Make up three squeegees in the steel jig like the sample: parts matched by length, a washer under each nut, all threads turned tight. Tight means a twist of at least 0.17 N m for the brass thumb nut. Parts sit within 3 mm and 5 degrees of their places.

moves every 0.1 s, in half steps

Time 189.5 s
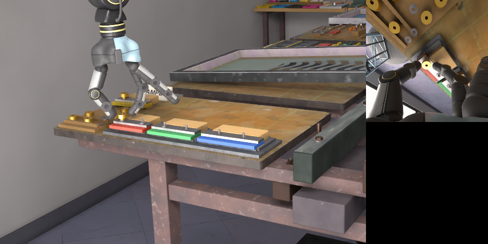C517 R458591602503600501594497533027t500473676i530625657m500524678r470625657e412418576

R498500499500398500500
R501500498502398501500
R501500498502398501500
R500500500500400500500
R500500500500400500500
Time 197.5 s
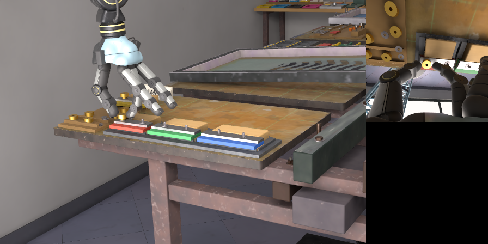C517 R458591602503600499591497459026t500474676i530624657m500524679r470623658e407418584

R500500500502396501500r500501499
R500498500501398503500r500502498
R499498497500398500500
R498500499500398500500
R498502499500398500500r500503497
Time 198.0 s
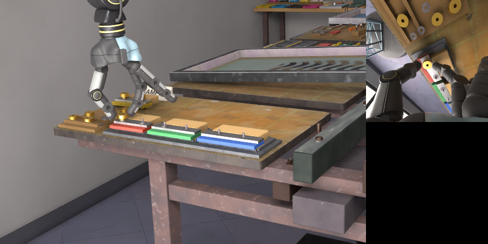C517 R458591602503600501585497552026t500474676i530625657m500524679r470622659e413418574

R501502498502400501500
R501500498502404501500
R500498500500422500500
R500500500500444500500
R500500500500472500500
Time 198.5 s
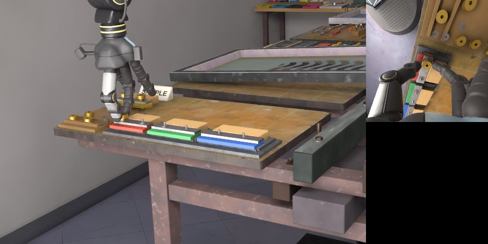C517 R458591602501600502530497595026t500474676i530625657m500524679r470622659e419418566

hold
hold
hold
hold
R500500500500506500500t500502500m500496499r500503498
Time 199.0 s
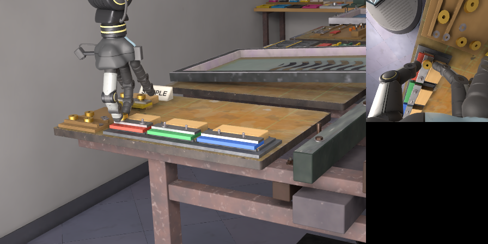C517 R458591602501600503530497595026t500474676i530625657m500524679r470622659e419418565

R500500500500514500500t500505500m500494499
R500500500500524500500m500494500
R500500500499534502500t500505500m500500499
R500500500499548502500t500503499m500494498
R500502500500558500500t500510496i500497503m500481493r500495505
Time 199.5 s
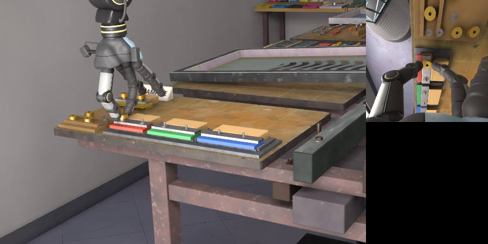C517 R458591602501600502559498581020t500478676i530625657m500521678r470624657e418418568

R500500500500562500500t500517493i500493506m500470487r500493506
R498500499500562500500t500520491i500492506m500469485r500493506
R498502499500562500500t500519492i500492506m500472487r500490508
R498508499500562500500t500512496i500492506m500481492
R498508499499562502500t500509497i500492505m500481492r500497502
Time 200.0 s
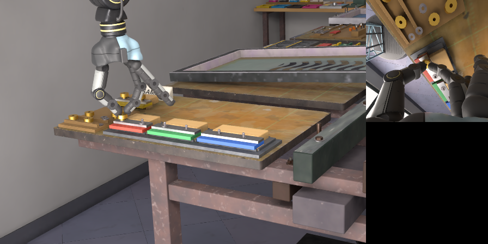C517 R458590602502600502594497535002t500487672i530613666m500512675r470612668e413417574

R497508497497564501500i500492505m500479490r500498501
R496508498498564499500t500510496i500492505m500478489
R496508498500562500500i500492505m500477489r500497502
R498508499500562500500t500511495i500492505m500476488r500494504
R498508499500564500500
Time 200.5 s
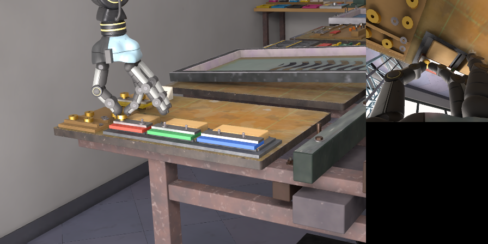C517 R458590602502600500597498477002t500487672i530601674m500512676r470606671e410418580

R498508499498564499500i500496502
R498508499498562499500
R497508501500562500500
R497508501500562500500i500498501m500477488
R497508501500564500500
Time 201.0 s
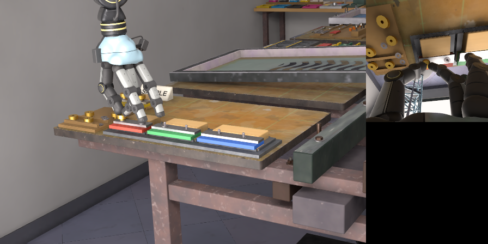C517 R458590602502600499568498427002t500487672i530597676m500512676r470604673e406418586

R497508501498564499500
R497508501498564499500
R499508502500564500500
R499508502499564502500
R499508502499558502500
